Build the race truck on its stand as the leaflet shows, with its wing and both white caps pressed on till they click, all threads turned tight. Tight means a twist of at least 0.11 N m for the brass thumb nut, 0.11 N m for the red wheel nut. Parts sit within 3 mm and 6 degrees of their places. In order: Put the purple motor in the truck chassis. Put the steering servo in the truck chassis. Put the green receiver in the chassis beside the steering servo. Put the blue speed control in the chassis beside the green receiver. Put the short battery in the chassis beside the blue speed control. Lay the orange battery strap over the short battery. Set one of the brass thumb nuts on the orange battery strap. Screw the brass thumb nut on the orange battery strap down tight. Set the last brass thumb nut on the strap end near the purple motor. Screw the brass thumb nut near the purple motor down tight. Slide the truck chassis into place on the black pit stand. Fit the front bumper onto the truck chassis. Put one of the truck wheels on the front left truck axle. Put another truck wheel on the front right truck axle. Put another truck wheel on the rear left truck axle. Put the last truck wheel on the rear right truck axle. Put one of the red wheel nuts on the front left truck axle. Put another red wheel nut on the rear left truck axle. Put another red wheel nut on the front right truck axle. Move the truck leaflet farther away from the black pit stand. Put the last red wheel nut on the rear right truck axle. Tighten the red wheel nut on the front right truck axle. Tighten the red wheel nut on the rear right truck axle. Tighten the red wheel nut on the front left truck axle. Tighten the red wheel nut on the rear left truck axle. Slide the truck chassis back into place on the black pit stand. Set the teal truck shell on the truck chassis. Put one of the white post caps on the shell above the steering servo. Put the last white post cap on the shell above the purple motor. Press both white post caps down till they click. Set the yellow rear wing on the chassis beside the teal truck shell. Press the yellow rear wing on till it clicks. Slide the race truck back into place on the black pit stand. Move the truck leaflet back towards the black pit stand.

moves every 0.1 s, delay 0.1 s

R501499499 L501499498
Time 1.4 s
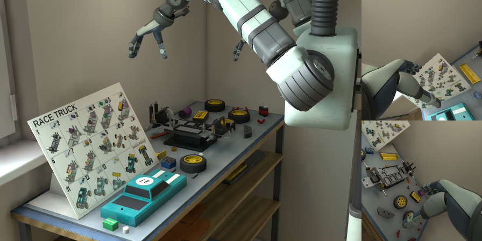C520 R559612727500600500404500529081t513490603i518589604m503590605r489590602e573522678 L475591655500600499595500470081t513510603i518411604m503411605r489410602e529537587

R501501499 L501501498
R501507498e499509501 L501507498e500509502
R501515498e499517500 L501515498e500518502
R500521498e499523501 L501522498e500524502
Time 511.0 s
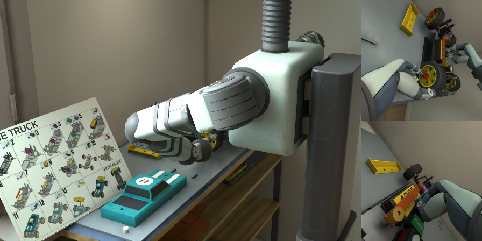C520 R506663709473596509410471532000t518537568i515538604m505537563r491534556e604592687 L522667668556494583556430457029t513489605i512432605m505464563r492466555e475618569

Ri499504501 L498489501
L501489499
L504490497i502502500
Ri499503501 L506492496i502504500
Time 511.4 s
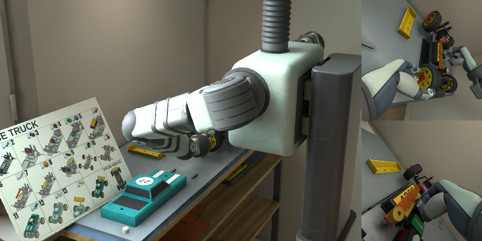C520 R506663709473596509410472532000t518537568i515538604m505537563r491534556e604592687 L521663668555494583556430457032t513489605i511427605m505464563r492466555e473616569

L509495495i502505500
Ri499504501 L510498495i501507501
Ri499505502 L510501495
L509504495i500508500
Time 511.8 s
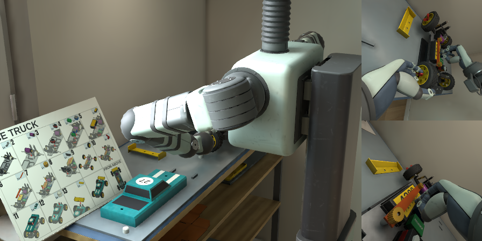C520 R506663709473596509410472532000t518537568i515538604m505537563r491534556e604592687 L524661667555493583557430457031t513490605i514428606m505464563r492466555e473615569

Ri498508502 L508508495
Ri499506502 L505510496i499505499
Ri499506502 L501511498
Ri499507502 L499511500i498500500
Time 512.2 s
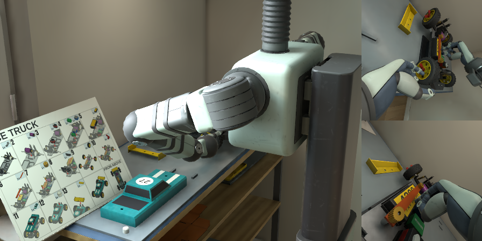C520 R507663709473596509410472532000t518537568i515539604m505537563r491534556e604592687 L526664665555493583557430457027t513490605i514436605m505464563r492466555e475618569

L496510502i498497500
L493508504i498495500
L491504505i499494500
R500509498i499507502 L490501506i499493501
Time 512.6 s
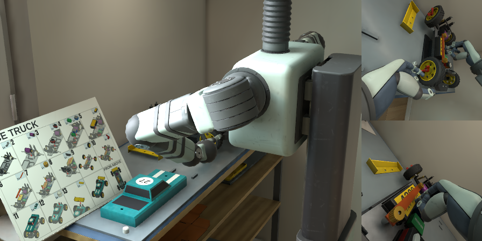C520 R507663709473596509410472532000t518537567i515540604m505537563r491534556e604592687 L525667666556494583556430457026t513489605i512437605m505464563r492466555e475619569

L490498506i500493501
L491496505i500494500
L492492504i501495500
L494490503
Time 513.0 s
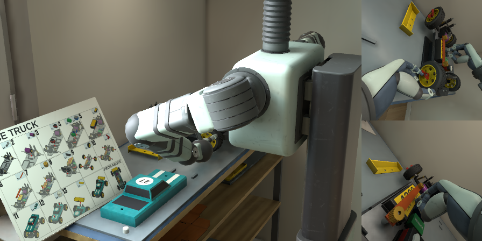C520 R507663709473596509410472532000t518537567i515540604m505537563r491534556e604592687 L522667668555494583556430457029t513489605i511431605m505464563r492466555e475618569

L497489501i501498500
L501489499
L503490498i502502500
L506492497i502505500
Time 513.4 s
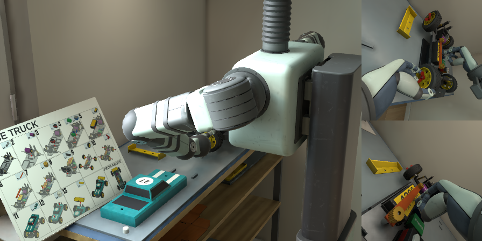C520 R507663709473596509410472532000t518537567i515539604m505537563r491534556e604592687 L521662668555494583556430457032t513489605i511426605m505464563r492466555e473615569

Ri498508502 L508496495i502506500
L509498495i501507500
Ri498509502 L509502495i500508500
L509504495
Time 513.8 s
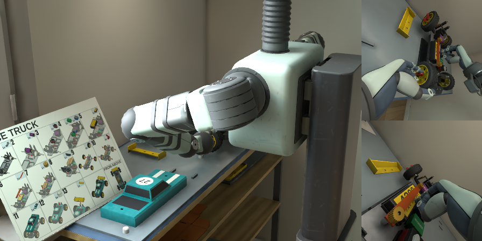C520 R507663709473596509409472532000t518537567i515539604m505537563r491534556e604592687 L524661667555493583557430457031t513490605i514428605m505464563r492466555e473615569

L508507495i499507500
Ri498510503 L506509496i499505500
L502511498
L499512500i499500500
